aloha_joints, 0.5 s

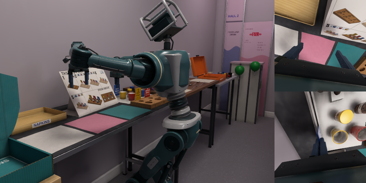R joints 96 37 -102 62 -81 85 117, 590 -289 937, 0 1 -100, -100 4 0, 3. L joints 110 55 -97 101 -76 98 -133, 452 268 1044, 0 0 -100, 0 -100 0, 110. Torso joints 366. Base. Camera -527 1252 1263, 51 -84 -19, -86 -52 0
[1.927, 0.955, -1.685, 1.765, -1.334, 1.706, -2.327, 1.00, 1.683, 0.638, -1.776, 1.084, -1.419, 1.489, 2.039, 0.03, 0.366, 0.000, 0.000, 0.000]

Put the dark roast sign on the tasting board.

[1.927, 0.955, -1.685, 1.765, -1.334, 1.706, -2.327, 1.00, 1.719, 0.636, -1.764, 1.079, -1.409, 1.533, 2.037, 0.03, 0.366, 0.000, 0.000, 0.000]
